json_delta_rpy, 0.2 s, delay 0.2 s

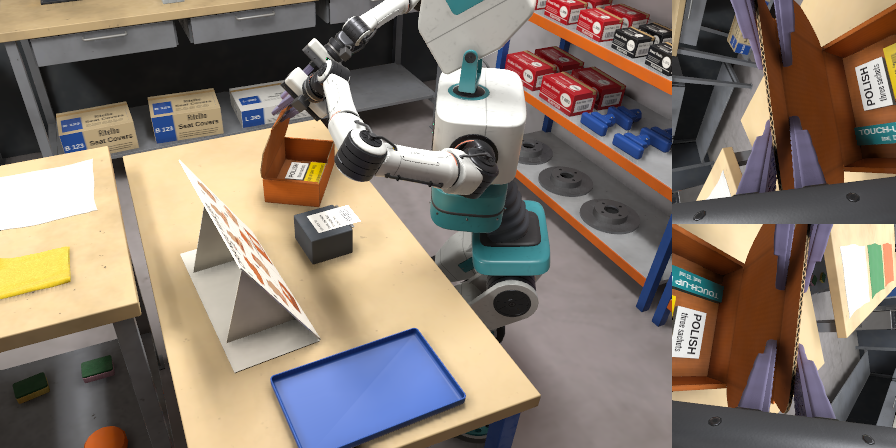R 552 -71 1037, 67 40 -63, 69 -2 72, 18. L 552 20 1037, 65 -42 -63, -70 0 -72, 14. Base. Camera 132 1460 1790, 15 -79 -60, -98 -18 -1

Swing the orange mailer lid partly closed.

{"right": {"position": {"x": -6.5, "y": 0.9, "z": -2.7}, "rotation": {"roll": 0.1, "pitch": -7.8, "yaw": 0.3}, "grip": 0.11}, "left": {"position": {"x": -6.5, "y": -0.4, "z": -3.0}, "rotation": {"roll": 0.2, "pitch": -8.0, "yaw": 0.0}, "grip": 0.10}}
